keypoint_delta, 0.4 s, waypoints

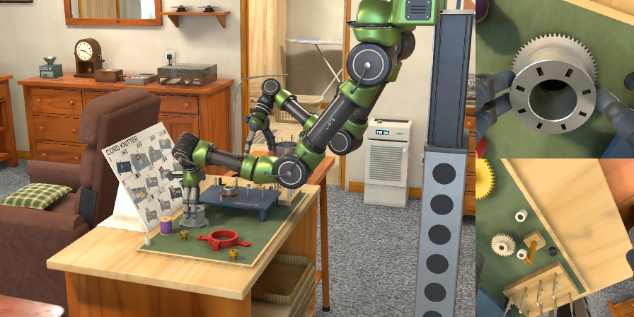R 73 649 2340, 0 100 0, 71 0 71, 126, tips 0 -75 146, 12 74 147, -12 74 147. L -154 736 1960, 0 100 -1, 14 1 99, 69, tips 0 43 146, 12 -43 147, -12 -43 146. Base. Camera 795, 0 28 96, 100 1 0

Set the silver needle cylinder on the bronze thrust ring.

R500500500i500500500m500500500 L500495500497499479503499520t500465491i500528494m500529495 B500501500
